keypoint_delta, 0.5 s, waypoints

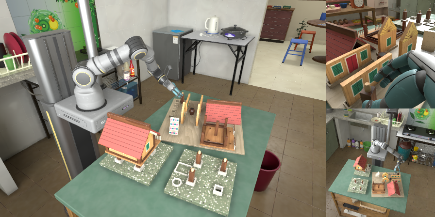R 100 567 1096, 72 68 9, 13 0 -99, 32, tips 13 16 105, 18 61 105, 4 62 105. Base. Camera 641, 0 52 85, 100 1 0

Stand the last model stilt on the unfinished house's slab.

R509512501500499496499499505t500502500i500497500m500498500 B500500500
